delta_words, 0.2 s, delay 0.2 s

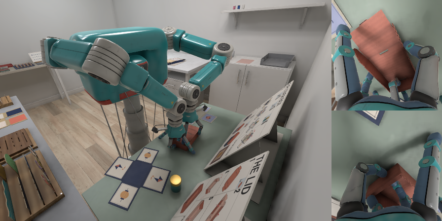R 18 503 515, -1 100 0, 57 0 82, 5, tips 0 -9 111, 90 0 114, 0 10 110, -91 0 113. L 87 479 586, 1 100 2, 93 0 -36, 87, tips 0 50 123, 85 0 117, 0 -51 123, -99 0 106. Base. Camera 508, -3 52 85, 100 5 0

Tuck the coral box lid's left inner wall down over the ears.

R right 0 tipaway 0 close 2t500501500i500500500m500498499r498500499 L right 4 down 10 away 5 tipaway 1 open 2t500502500i506500495m500498500r504500504 B500500500
